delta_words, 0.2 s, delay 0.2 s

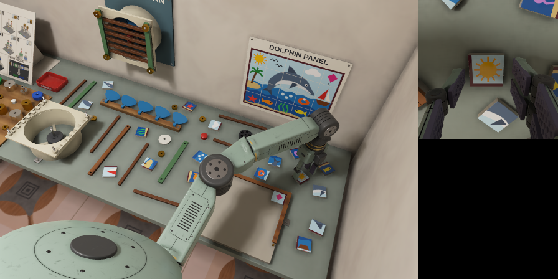R 371 998 725, 0 100 0, 85 0 52, 54. Base. Camera 1040, 3 76 65, 100 -4 0

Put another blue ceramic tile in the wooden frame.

R left 2 down 20 near 1 tipaway 0
